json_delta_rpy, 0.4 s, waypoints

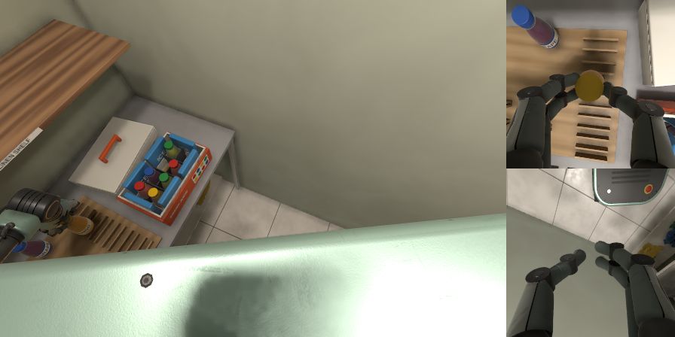R 183 -237 837, 15 0 -99, -1 100 0, 12, tips 0 -15 146, 12 14 147, -12 14 147. L 338 590 956, 11 41 -91, 87 -48 -11, 25, tips 0 22 144, 12 -21 146, -12 -21 146. Base. Camera 113 -4 1668, 44 -4 -90, -10 -100 0

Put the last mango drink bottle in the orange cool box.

{"right": {"position": {"x": -0.2, "y": -0.1, "z": -0.1}, "rotation": {"roll": 0.1, "pitch": 0.0, "yaw": 0.0}, "thumb": {"thumb_x": 0.0, "thumb_y": 0.3, "thumb_z": 0.2}, "index": {"index_x": 0.0, "index_y": 0.4, "index_z": 0.3}, "middle": {"middle_x": 0.0, "middle_y": 0.4, "middle_z": 0.3}}, "left": {"position": {"x": 74.7, "y": -114.8, "z": 79.5}, "rotation": {"roll": 0.2, "pitch": -3.3, "yaw": 0.0}, "grip": 0.09, "thumb": {"thumb_x": 0.0, "thumb_y": -31.3, "thumb_z": -15.7}, "index": {"index_x": 0.0, "index_y": 25.1, "index_z": -10.0}, "middle": {"middle_x": 0.0, "middle_y": 24.1, "middle_z": -10.1}}}
